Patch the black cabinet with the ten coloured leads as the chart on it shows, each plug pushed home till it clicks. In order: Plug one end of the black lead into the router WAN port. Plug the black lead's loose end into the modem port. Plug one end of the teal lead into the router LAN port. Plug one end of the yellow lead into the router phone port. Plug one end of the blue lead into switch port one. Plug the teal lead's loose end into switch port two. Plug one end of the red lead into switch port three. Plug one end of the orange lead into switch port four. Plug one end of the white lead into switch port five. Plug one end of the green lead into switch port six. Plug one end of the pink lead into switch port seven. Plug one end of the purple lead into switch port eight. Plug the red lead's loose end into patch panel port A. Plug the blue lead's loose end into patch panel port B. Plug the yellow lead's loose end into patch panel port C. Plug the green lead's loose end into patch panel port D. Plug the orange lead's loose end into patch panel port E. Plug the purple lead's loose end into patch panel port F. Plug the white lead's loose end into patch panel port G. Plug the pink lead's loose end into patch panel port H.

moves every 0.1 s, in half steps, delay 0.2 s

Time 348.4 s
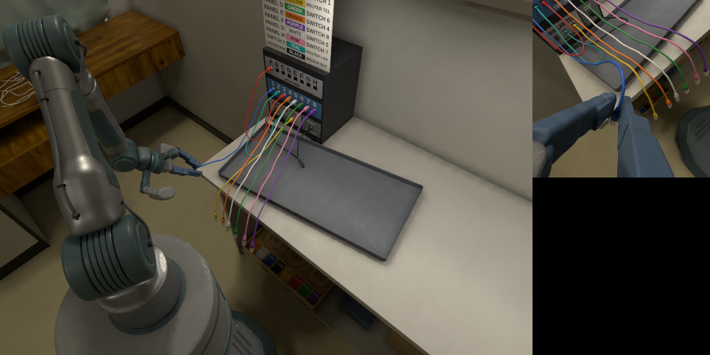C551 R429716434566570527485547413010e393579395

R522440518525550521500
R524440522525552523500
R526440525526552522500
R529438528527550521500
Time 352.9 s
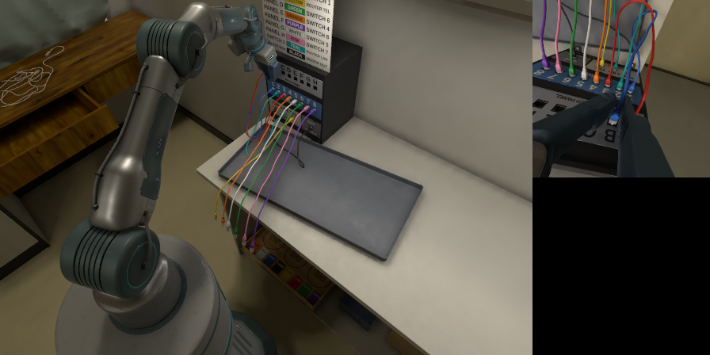C551 R493679505525593526429499570010e449588401

hold
hold
hold
R511494509
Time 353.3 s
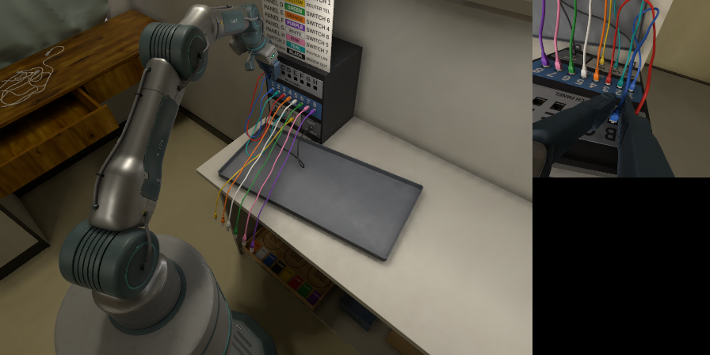C551 R494679506525593526429499570010e450590402

R513494510
R514494511
R513494510
R507494504
R500494497
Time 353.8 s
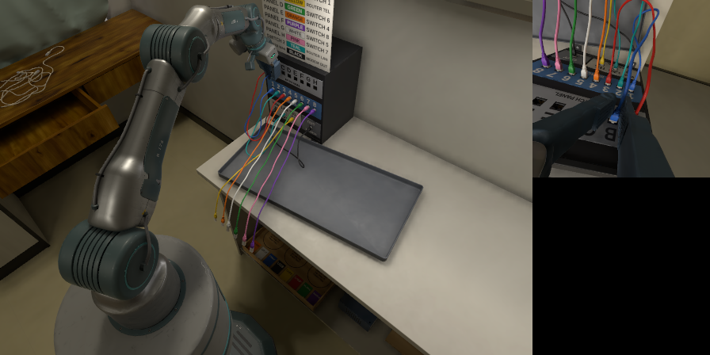C551 R494679506524594525429499570010e450591403

R499494496
hold
R500494494
hold
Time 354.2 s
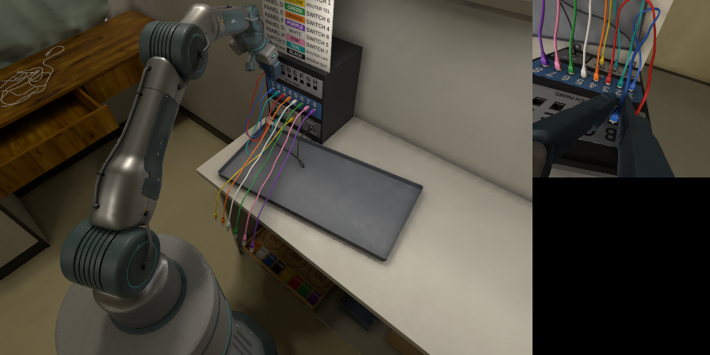C551 R494680506524593526428499570010e450589402

R500494494500500500510
R500494494500500500506
hold
hold
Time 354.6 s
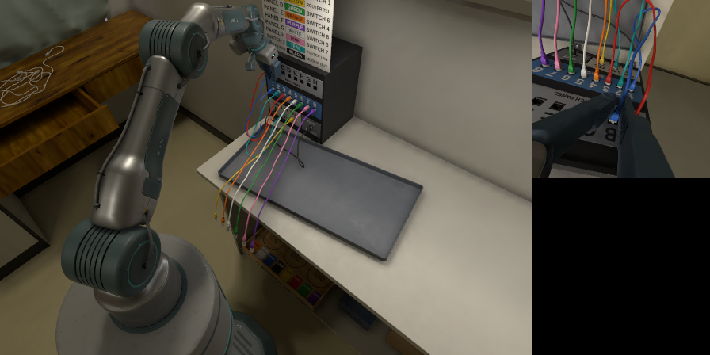C551 R494680506524593526428499570010e450588402

R499494496
R496486496
R492472491
R486450486
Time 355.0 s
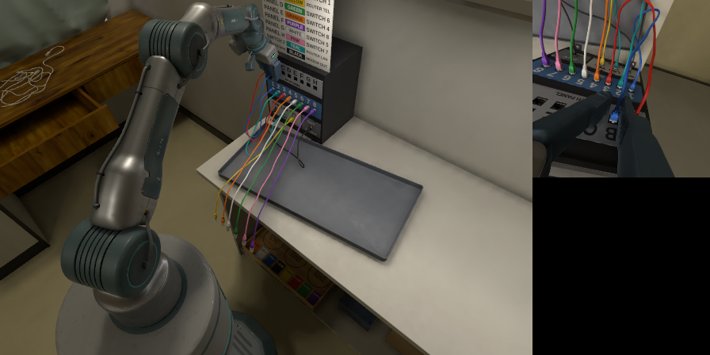C551 R494679506524593526428499570016e450588401

R479438476500500500514
R461460449492498500500
R443496421480494500500
R434520411473490501500
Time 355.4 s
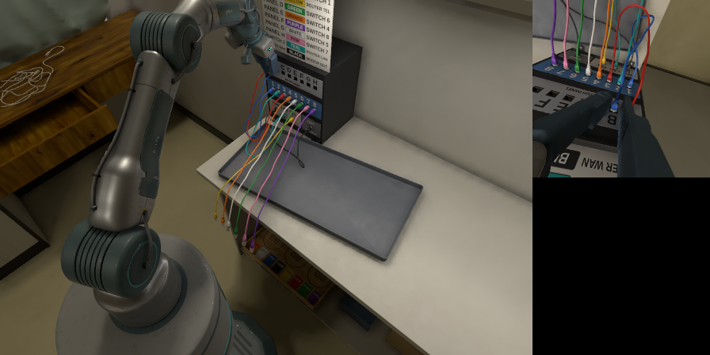C551 R491671503524593527428499570016e447581398

R434528409472486499500
R437532407472486498500
R436532408472484497500
R438532409471480494500
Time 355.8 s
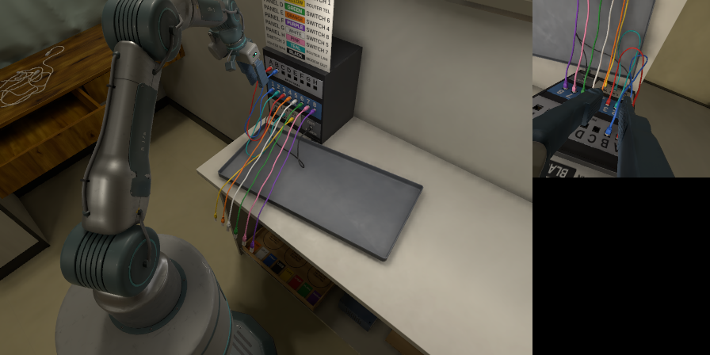C551 R479673486524596513424510564030e441572392

R440534408470478491500
R441536407470474490500
R444536410471470488500
R446536408469466486500
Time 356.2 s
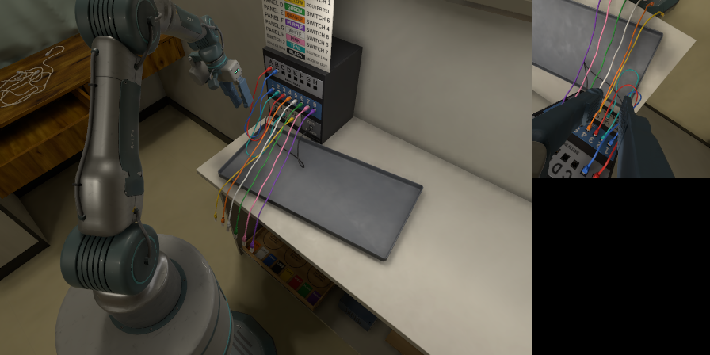C551 R465680468528596497417526549030e434566389

R447536409465464484500
R448536410465460482500
R451536411467456482500
R455536414466452481500
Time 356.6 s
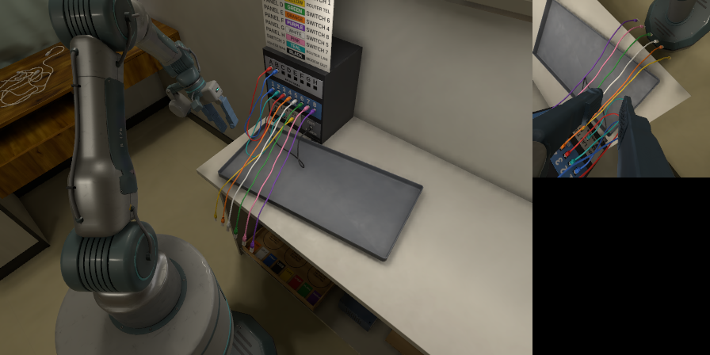C551 R453688449540590484412543520030e424564388

R456534418466452483500
R460536426468452482500
R463534433469450482500
R467534440468450483500
